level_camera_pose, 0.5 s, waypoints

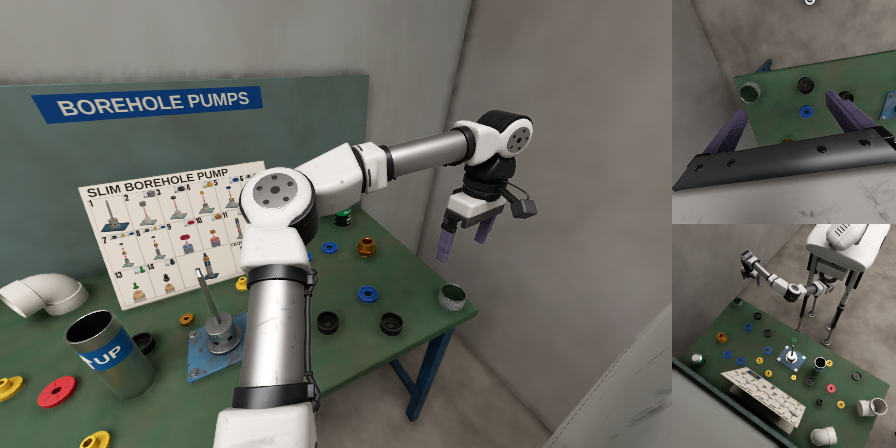R 261 326 419, 0 100 0, -86 0 -51, 110. Base. Head -30 33. Camera 652, 0 55 84, 100 0 0
R565581355500600500414500449110 B500500500 E500500

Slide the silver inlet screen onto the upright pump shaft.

R565581354500600500414500449110 B525482483
